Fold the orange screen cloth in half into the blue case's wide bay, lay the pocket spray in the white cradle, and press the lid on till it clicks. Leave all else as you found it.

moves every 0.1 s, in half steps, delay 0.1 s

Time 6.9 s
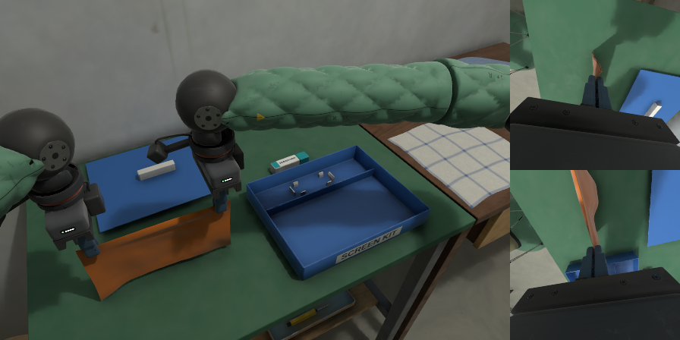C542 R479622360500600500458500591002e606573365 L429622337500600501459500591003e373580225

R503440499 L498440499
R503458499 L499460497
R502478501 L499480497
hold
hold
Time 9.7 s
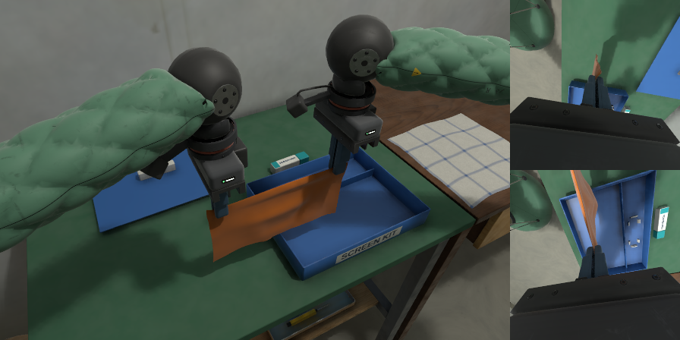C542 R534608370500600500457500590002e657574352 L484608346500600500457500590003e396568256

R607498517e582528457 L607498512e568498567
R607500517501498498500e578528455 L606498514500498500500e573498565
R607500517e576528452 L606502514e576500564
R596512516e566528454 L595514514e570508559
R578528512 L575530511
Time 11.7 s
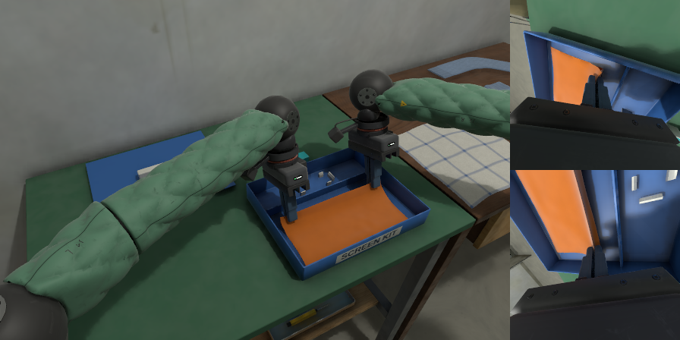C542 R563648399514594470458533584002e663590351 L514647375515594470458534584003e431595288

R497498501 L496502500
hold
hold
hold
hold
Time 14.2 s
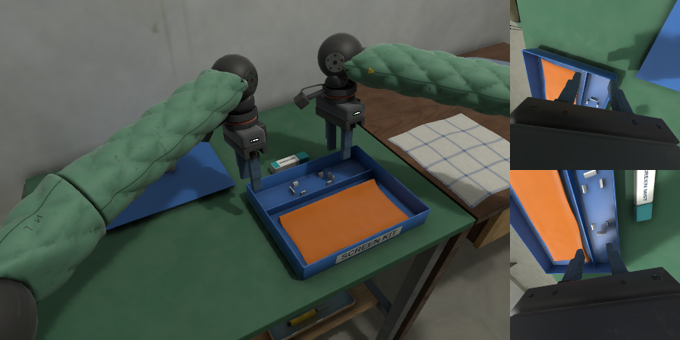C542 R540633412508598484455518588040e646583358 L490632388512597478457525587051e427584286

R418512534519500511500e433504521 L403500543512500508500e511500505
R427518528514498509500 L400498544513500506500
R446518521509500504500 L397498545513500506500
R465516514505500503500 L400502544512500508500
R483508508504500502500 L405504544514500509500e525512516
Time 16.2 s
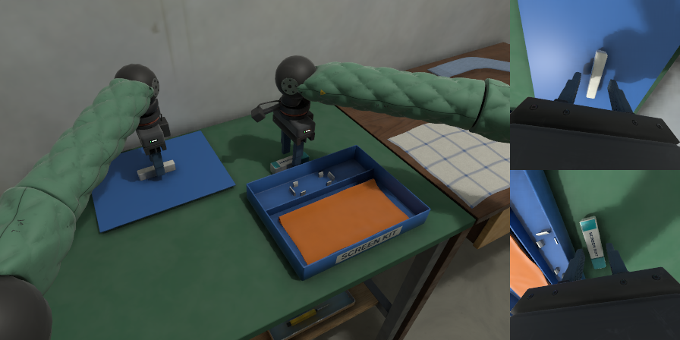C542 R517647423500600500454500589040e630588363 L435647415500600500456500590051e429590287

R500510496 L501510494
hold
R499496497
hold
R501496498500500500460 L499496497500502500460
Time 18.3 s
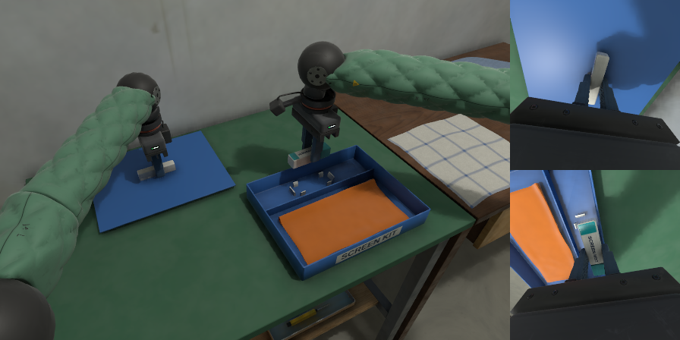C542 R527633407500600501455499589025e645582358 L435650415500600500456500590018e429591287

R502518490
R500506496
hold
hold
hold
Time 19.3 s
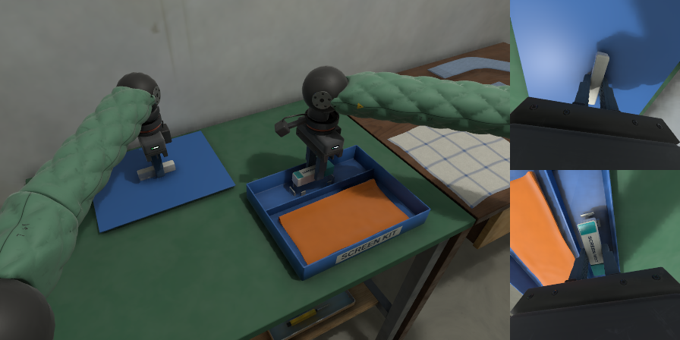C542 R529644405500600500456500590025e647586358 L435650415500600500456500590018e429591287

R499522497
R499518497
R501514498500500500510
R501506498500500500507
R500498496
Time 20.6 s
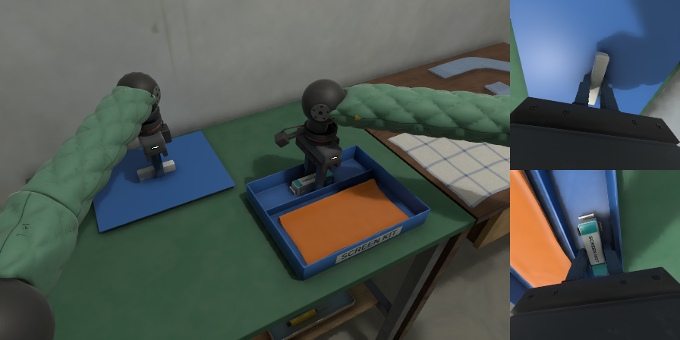C542 R529649405500600500456500590032e647589358 L435649415500600500456500590018e429591287

R502418496 L513402491
R517410501 L545418484
R536414508 L580452476e514482507
R564440519 L602482470500500500500e509496504
R589468526 L607490468e512502508
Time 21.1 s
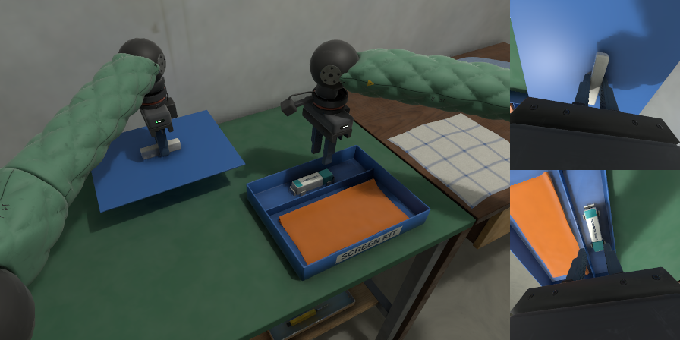C542 R533629405500600500456500590032e650581356 L444631412500600500456500590018e428582285

R598488526 L607498468e516508508
R598492526 L607498468e524510515
R598492526 L606496468e527508517
R598492526 L606496468e533504520
R600492527 L608496467
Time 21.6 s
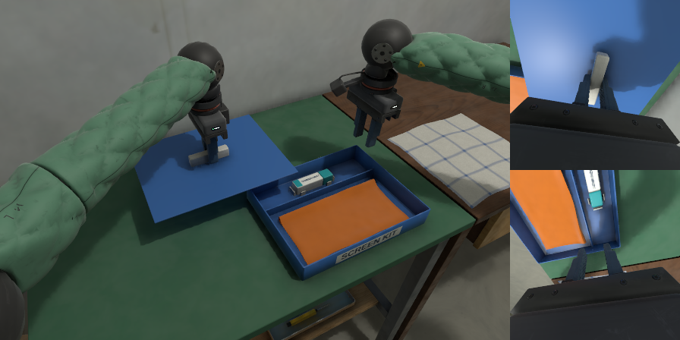C542 R559625413499600500456500590032e667583348 L473631404500600500456499590018e427579285

R602494528 L610498468
R600494527 L607496469
R597494528 L608496467e547506526
R588492524 L608496467e550502526
R575492520 L606494468e554504527
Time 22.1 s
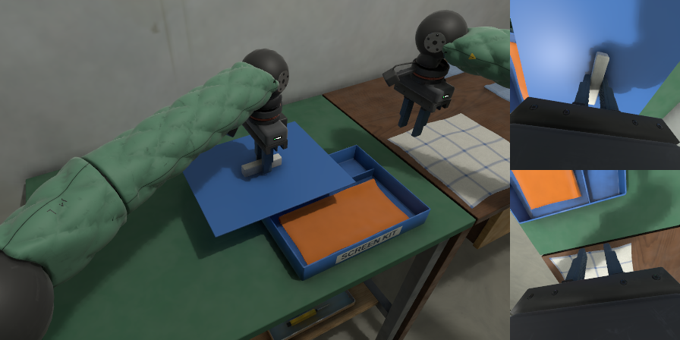C542 R586624421499600499456500590032e681586339 L502631396500600500456499590018e434578288

R559492515 L607494469e561508531
R536494508 L605496470e562506529
R518496504 L596500470e557506524
L583502473
L555512482
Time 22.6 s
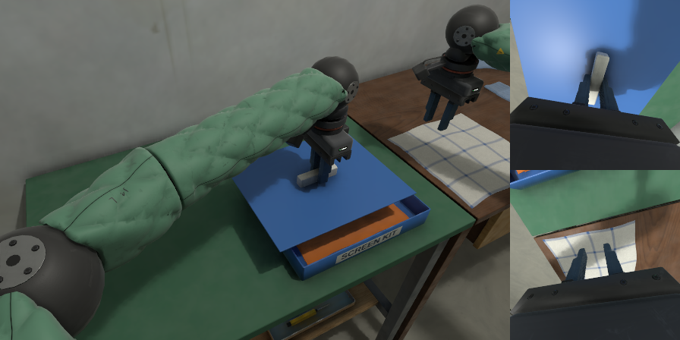C542 R600624425500600500456500590032e687587334 L531631388500600500456500590018e445577293

L527518490
L509514495
L502504496
hold
hold
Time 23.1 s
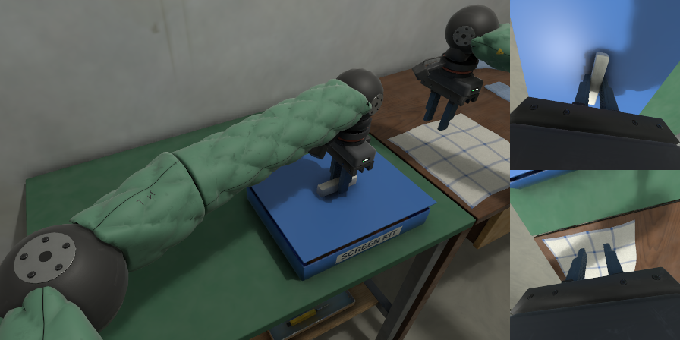C542 R600624425500600500456500590032e687587334 L539635386500600500456500590018e449579295

hold
hold
L498506499
L498516499
L498518499
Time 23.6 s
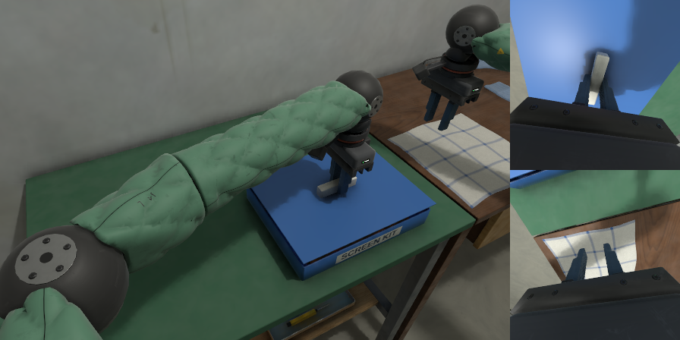C542 R600623425500600500456500590032e687587334 L539637386500600500456500590018e449580295

L499514497
L499514497
L499516497
L499520497
L499526497e513518506
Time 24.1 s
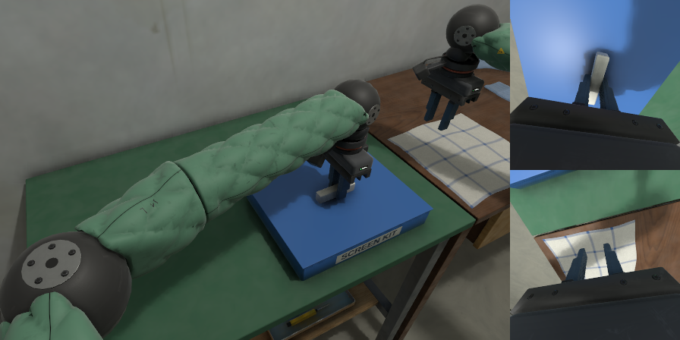C542 R600623425500600500456500590032e687587334 L538640386500600500456500590018e449583296

L499528497
L499524497
L499514497
L499502497
L499492497
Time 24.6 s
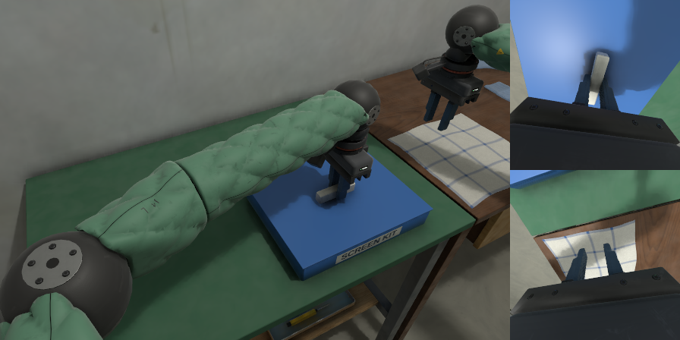C542 R600624425500600500456500590032e686587335 L539641386500600500456500590018e449582296

R500492496 L499482497
L499480497
hold
hold
hold
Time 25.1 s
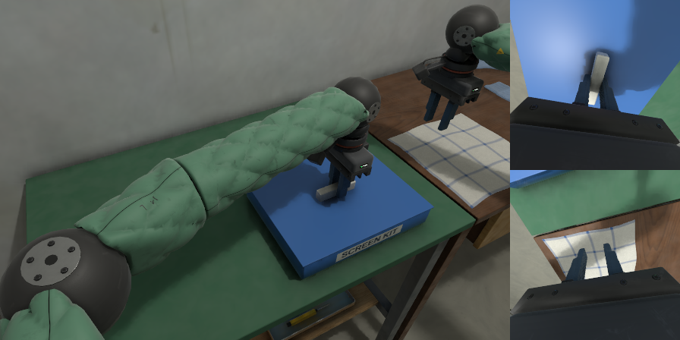C542 R600623425500600500456500590032e687587334 L539639386500600500456500590018e449582295

hold
L499496497
L499502497
L499504497
L499504497500500500527
L500502496
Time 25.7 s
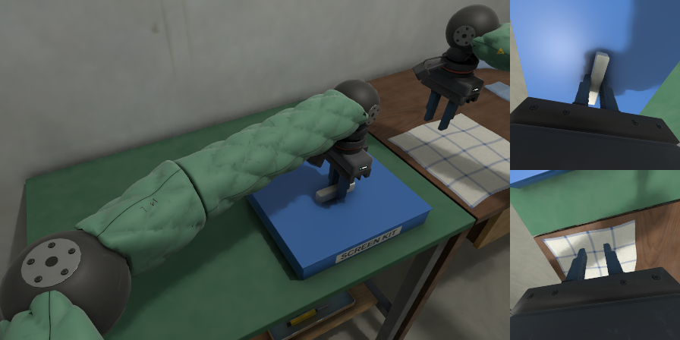C542 R600623425500600500456500590032e687587334 L538641386500600500456500590018e449582295

hold
L499500497
L499494497
L499478497
L499456497e516482503
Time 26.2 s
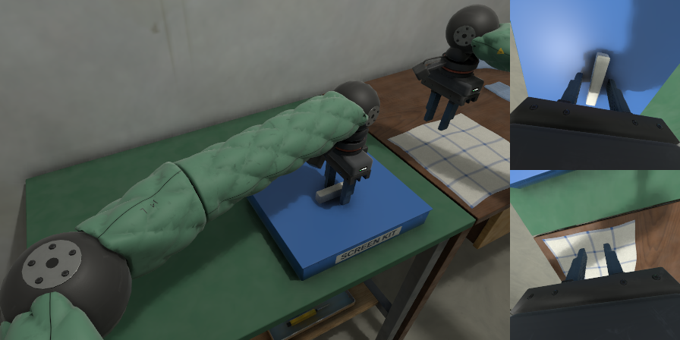C542 R600623425500600500456500590032e687587334 L538641386500600500456500590045e449583296

L499428497
L499408497
L501408498
L499420497e523466502
L500440496e522474504
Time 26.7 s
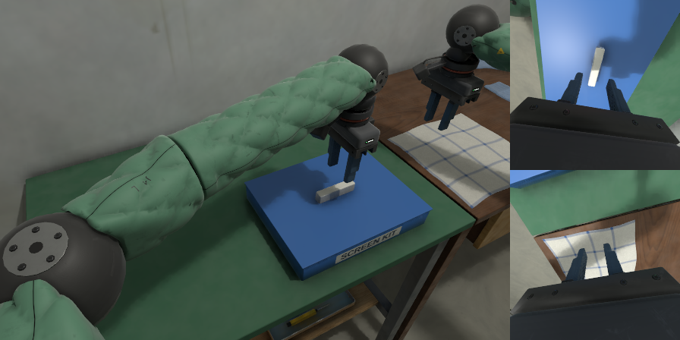C542 R600623425500600500456500590032e687587334 L538625386500600500456500590045e450573295

L499456497
L499478497
L499490497
hold
hold
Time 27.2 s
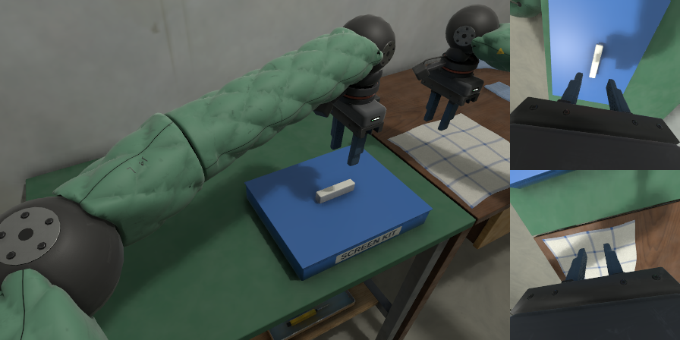C542 R600623425500600500456500590032e687587335 L538614386500600500456500590045e451568294

hold
hold
hold
hold
hold
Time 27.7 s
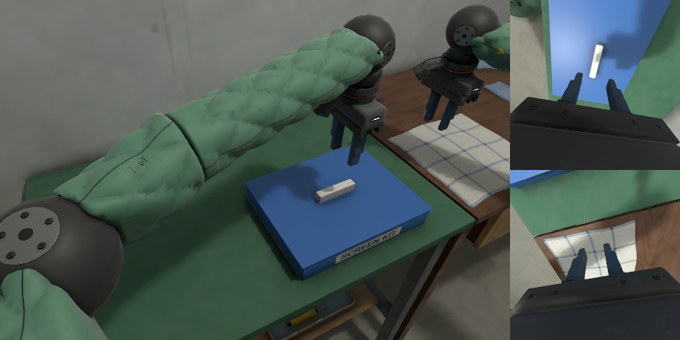C542 R600623425500600500456500590032e687587334 L538614386500600500456500590045e451568294

hold
hold
hold
hold
hold
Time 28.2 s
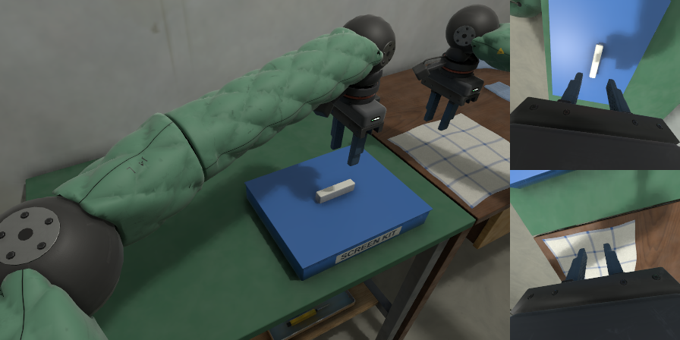C542 R600623425500600500456500590032e687587334 L538614386500600500456500590045e451568294

done
